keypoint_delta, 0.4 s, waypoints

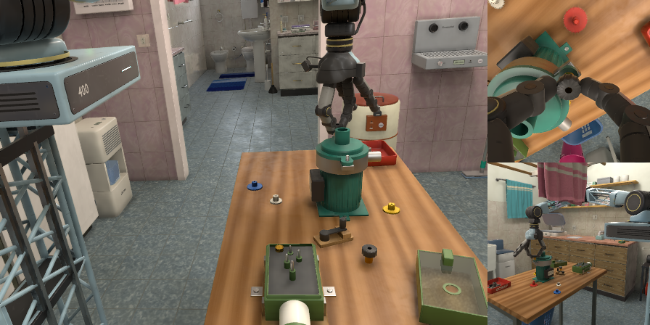R 213 299 907, 0 100 0, 72 0 69, 22, tips 0 -24 173, 30 122 159, 0 21 179, -30 126 155. Base. Camera 488, -3 39 92, 100 7 0

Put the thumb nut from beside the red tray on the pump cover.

R499501498503500524497500472t500505498i500503497m500485495r500500500
